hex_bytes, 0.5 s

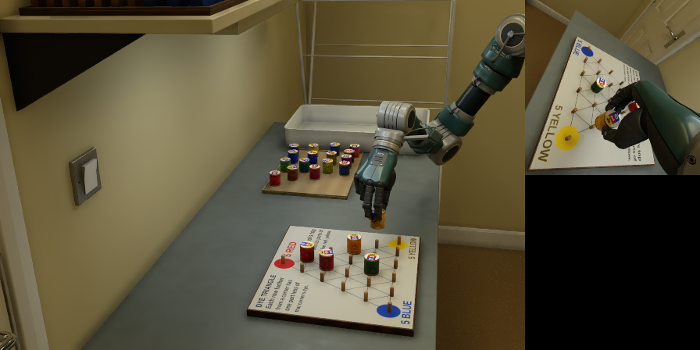R 240 601 1276, -3 100 -4, -55 -5 -83, 24, tips 14 27 124, 24 66 125, 6 67 125, -10 43 56, -22 42 51. Base. Camera 708, -1 37 93, 100 4 0

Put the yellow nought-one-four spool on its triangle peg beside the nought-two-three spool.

8067E99E9800800800E59800800800800800800800800800800800800800800800800800800
